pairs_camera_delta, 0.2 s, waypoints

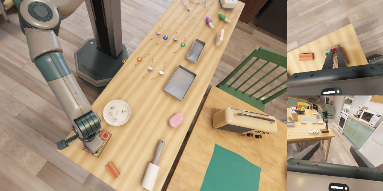R -627 -289 631, 42 90 9, -84 42 -35, 128. L -245 226 699, -26 53 81, -70 -68 22, 15. Camera 802, 10 -39 -92

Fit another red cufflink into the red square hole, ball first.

R: position x=+0 y=+0 z=+0 rotation rx=-0.1 ry=+0.0 rz=+0.0 | L: position x=-1 y=+3 z=+4 rotation rx=+1.8 ry=+1.8 rz=-0.6 grip=-15
